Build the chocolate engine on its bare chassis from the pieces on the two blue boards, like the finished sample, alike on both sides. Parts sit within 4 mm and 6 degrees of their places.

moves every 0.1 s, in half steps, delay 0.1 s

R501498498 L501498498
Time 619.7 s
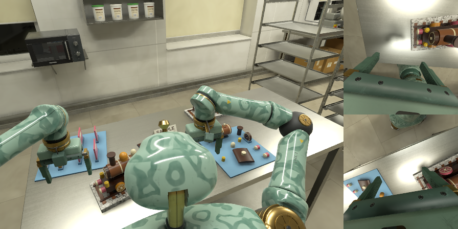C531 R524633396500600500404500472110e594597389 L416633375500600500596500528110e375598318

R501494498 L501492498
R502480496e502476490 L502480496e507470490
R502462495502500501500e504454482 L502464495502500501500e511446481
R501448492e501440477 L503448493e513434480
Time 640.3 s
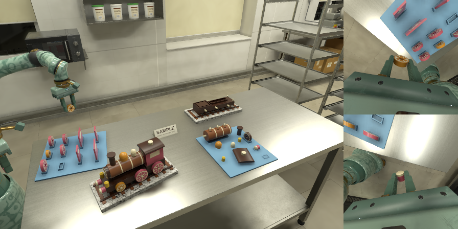C531 R354637393501600500578499438020e298588345 L371639497500600500438500422037e322587549

B509561463
B509560463
B508556465
B508554466
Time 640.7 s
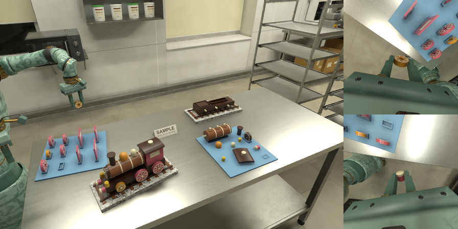C531 R349637405501600500571499430020e289588363 L378639506500600500429500429037e334587564

B507551469
B507549470
B506545472
B506543473
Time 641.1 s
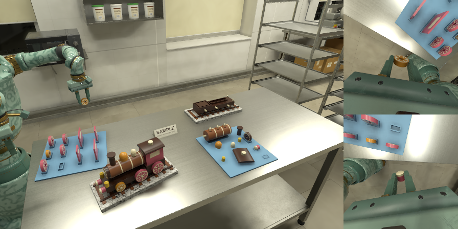C531 R346637415501600500564499423020e282588379 L383639513500600500423500436037e345587575

B505540475
B505536478
B504532480
B504529482
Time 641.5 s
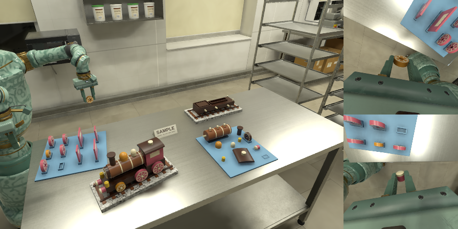C531 R344637423501600500559499419020e278588392 L388639519500600500419500441037e354587582

B503527484
B503523486
B502519488
B502516490
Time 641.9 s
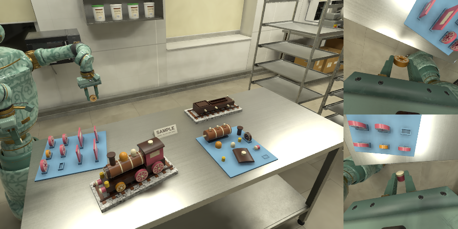C531 R343637428501600500555499417020e276588400 L391639522500600500417500445037e360587587

B502512492
B501509495
B500505497
hold
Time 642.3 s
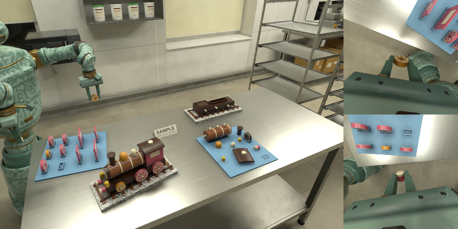C531 R343638430501600500554500416020e275588403 L393639523500600500416500446037e363587588

B501500500
B502501500
B503502500
B503504500
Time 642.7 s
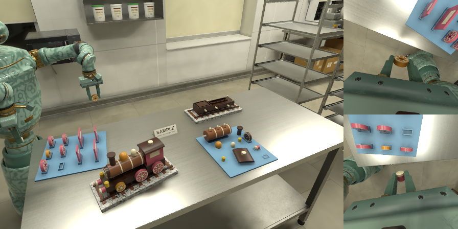C531 R343638430501600500554500416020e275588403 L393639523500600500416500446037e364587589

B504504500
B505505499
B506506499
B506507499
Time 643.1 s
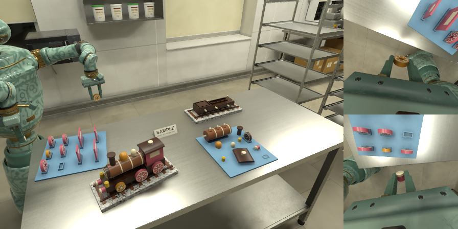C531 R345638431501600500554500416020e278588405 L396639524500600500416500447037e366587590

B507507499
B508508499
B509509499
B510510499
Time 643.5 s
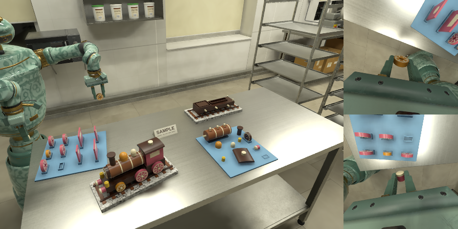C531 R349638433501600500553500416020e282588407 L400639526500600500415500447037e371587592

B510510499
B511511499
B512512499
B513513499
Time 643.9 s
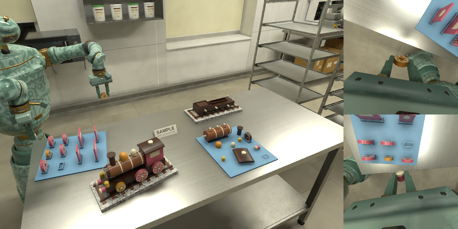C531 R355637436501600500553500415020e287588410 L406639528500600500415500447037e377587594

B513514499
B514515498
B515515498
B516515498
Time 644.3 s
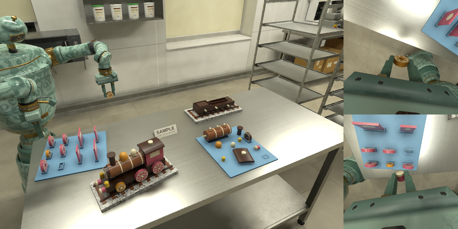C531 R362637440501600500553500415020e294588414 L413639532500600500415500447037e385587598

B516516498
B517517498
B517518498
B518518498
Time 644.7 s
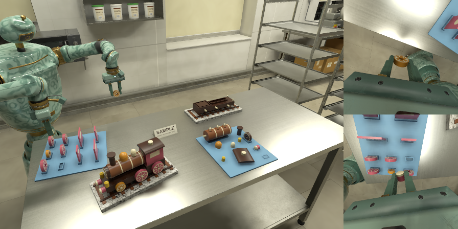C531 R371637444501600500552500415020e302588418 L422639535500600500415500448037e394587602

B518518498
B519519498
B520520498
B521521498
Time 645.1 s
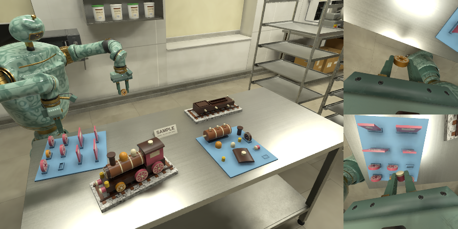C531 R380637448501600500552500414020e312588423 L433639540500600500414500448037e405587606

B521521498
B521521498
B521521498
B522522497
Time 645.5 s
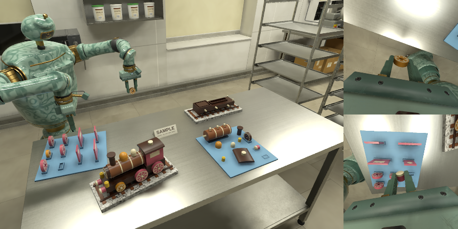C531 R391637453501600500551500414020e323588429 L444639544500600500414500449037e417587611

B522523497
B523523498
B523523498
B524524497
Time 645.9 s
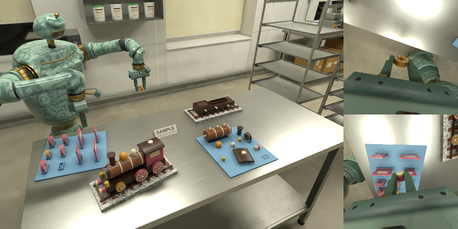C531 R403637459501600500551500414020e334588434 L456639550500600500414500450037e429587616

B524525497
B524524497
B524524498
B525525497
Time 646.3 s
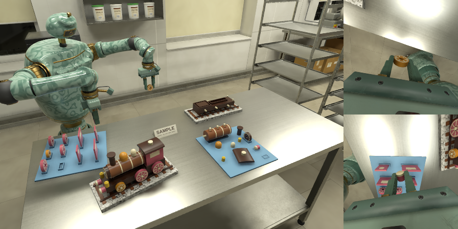C531 R415637464501600500550500413020e346588441 L469639555500600500413500450037e443587622

B525525497
B525525497
B524525498
B525526497
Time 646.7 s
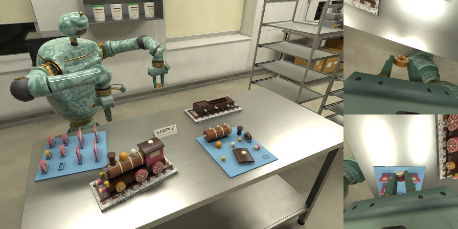C531 R428638470501600500549500413020e359588447 L483639560500600500413500451037e457587627

B525525497
B525525497
B526526498
B526526497
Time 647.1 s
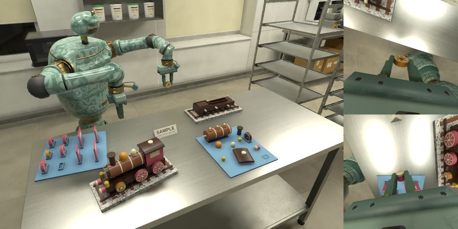C531 R441638476501600500548500413020e372588453 L497639565500600500412500452037e471587633

B525525497
B525525497
B525525498
B525525497
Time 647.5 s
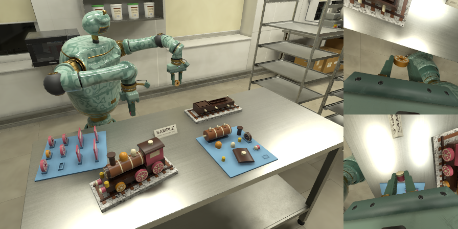C531 R454637481501600500548500412020e384588459 L510639570500600500412500452037e486587638

B525525497
B525525497
B524525498
B524524498
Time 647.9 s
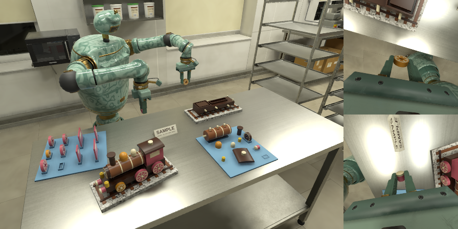C531 R467638486501600500547500412020e397588465 L524639575500600500412500453037e500587643

B524524497
B524524497
B523524497
B523523498
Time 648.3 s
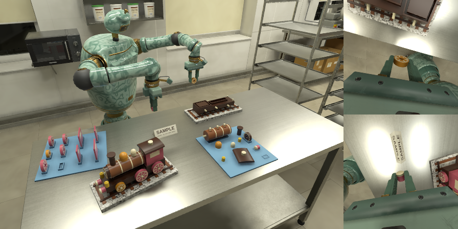C531 R479638491501600500546500411020e409588471 L537639579500600500411500454037e513587648

B523523498
B522522498
B522522497
B521521497
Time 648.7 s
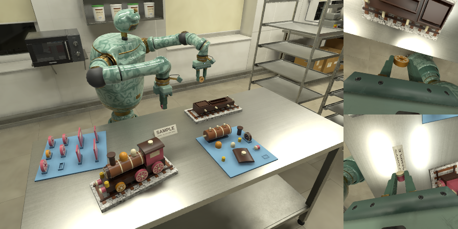C531 R491638496501600500546500411020e421588476 L550639584500600500411500455037e526587652

B521521498
B520521498
B520520498
B519519498
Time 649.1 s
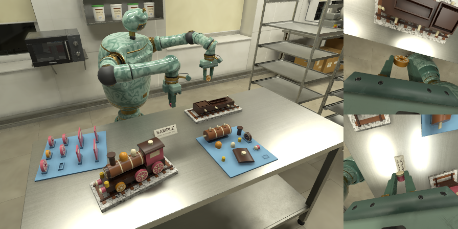C531 R502637500501600500545500411020e431588480 L561639588500600500411500455037e538587656

B519519498
B518519498
B518518498
B517517498
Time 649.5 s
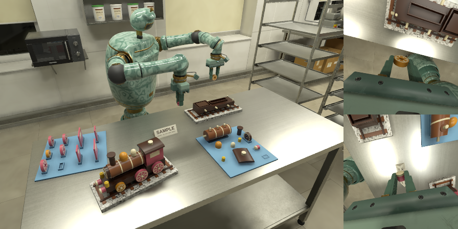C531 R511637504501600500545500410020e441588485 L571639591500600500410500456037e549587659

B516516498
B516516498
B515515498
B514514499
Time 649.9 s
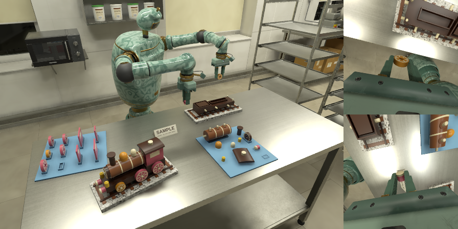C531 R520637507501600500544500410020e449588488 L580639594500600500410500456037e558587662

B513514499
B513513499
B513512498
B512511499
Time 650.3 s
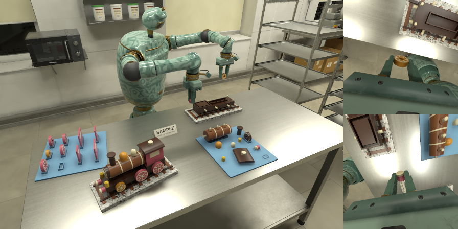C531 R527637510501600500544499410020e456588491 L587639596500600500410500457037e565587665

B510511499
B509510499
B509509499
B509508499
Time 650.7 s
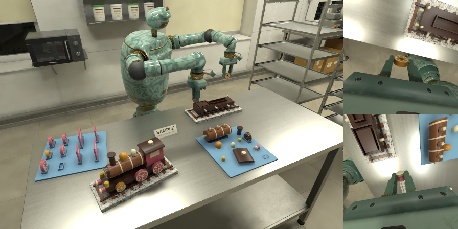C531 R532637512501600500543499410020e461588493 L593639598500600500410500457037e571587667

B508508499
B506507499
B505506499
B505505499
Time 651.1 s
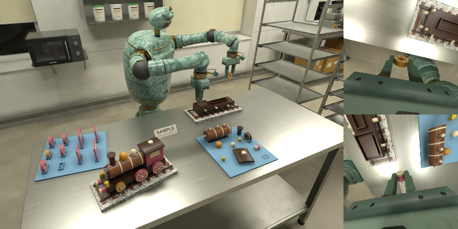C531 R535637513501600500543500410020e465588494 L596639599500600500410500457037e575587668

B505504500
B504503500
B502503500
hold
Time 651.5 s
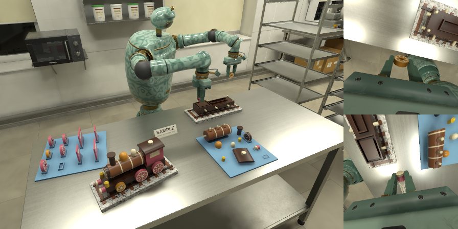C531 R537638513501600500543500410020e467588495 L599639599500600500410500457037e577587668

hold
hold
hold
hold
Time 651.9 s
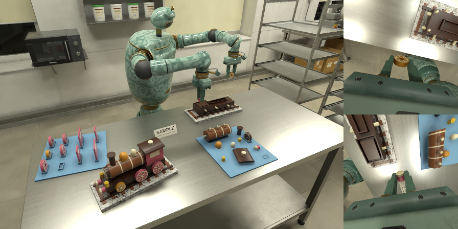C531 R537638514501600500543500410020e467588495 L599639600500600500410500457037e577587668

hold
hold
B503499500
B507497499
B512495498
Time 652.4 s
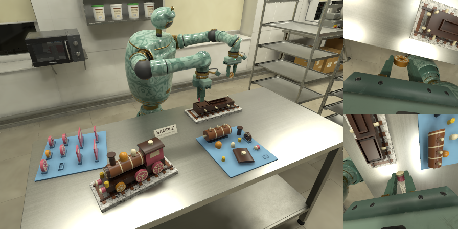C531 R538637513501600500543499410020e468588494 L599639599500600500410500457037e578587667

B515494498
B518493498
B519492498
B520492498
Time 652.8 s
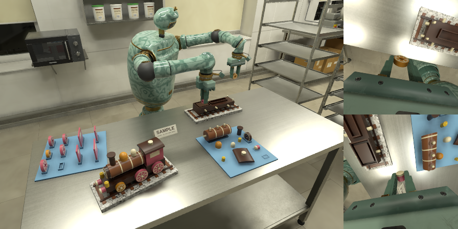C531 R543637506501600500542500409020e472588489 L605639592500600500409500458037e584587661

B519492498
B518493498
B515494498
B511496499
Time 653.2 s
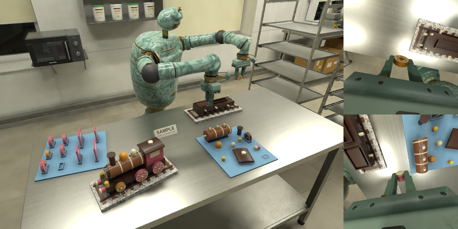C531 R548638500501600500542500409020e477588482 L610639585500600500409500458037e590587654

B506498499
hold
hold
hold
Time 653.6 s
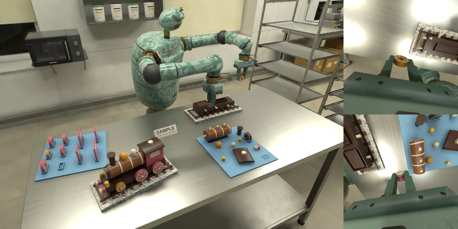C531 R549637499501600500542500409020e478588481 L611639584500600500409500458037e591587653

hold
L492504499
L480510496
L462520492
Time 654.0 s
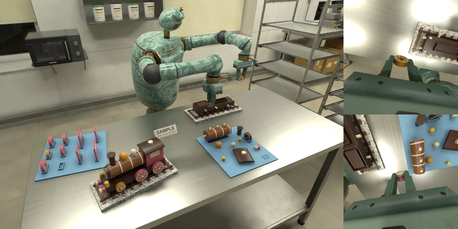C531 R549638499501600500542500409020e478588481 L609640583500600500409500459037e591587653

L445532487
L429542482
L417548479
L412550477
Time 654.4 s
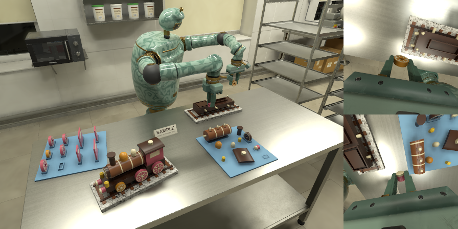C531 R549638499501600500542500409020e478588481 L595648579500600500409501458037e591590651

L414552478
L419552480
L431550483
L455556489502500501500
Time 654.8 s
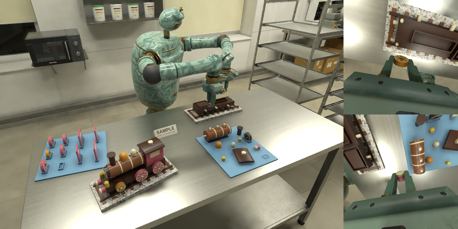C531 R549637499501600500542500409020e478588481 L578660575500600500409500459037e590594645

L480558496
L494546499
L497530501
L499512502
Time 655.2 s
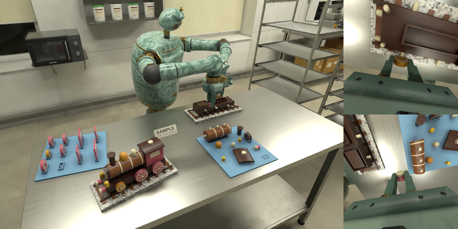C531 R549638499501600500542500409020e478588481 L576670574500600501409500459037e590600643

hold
hold
hold
L499498497
L501498494
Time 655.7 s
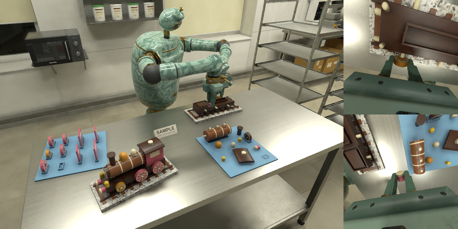C531 R549637499501600500542500409020e478588481 L576670574500600501409501459037e590601643

L503498488
L505500485
L507500484498500499500
L506498485
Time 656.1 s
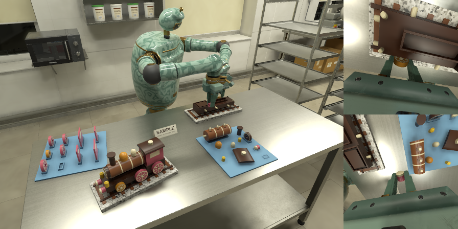C531 R549637499501600500542500409020e478588481 L577670571500600501409501459037e589601640

L505498489
L501500492
hold
hold
